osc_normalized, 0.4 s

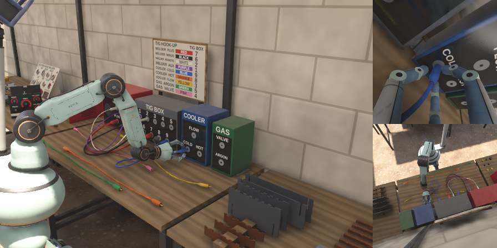R 630 -225 59, 97 -11 -23, 2 -87 49, 32, tips 0 -24 147, 21 12 146, -20 12 147. Base. Camera -529 -1393 782, 68 66 -33, 70 -71 1

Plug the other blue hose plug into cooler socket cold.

[-0.018, 0.000, 0.002, -0.002, -0.006, -0.031, 0.54, 0.000, 0.000, 0.000, 0.000, 0.000, 0.000, 0.000, 0.000, 0.000, 0.000, 0.000, 0.000]
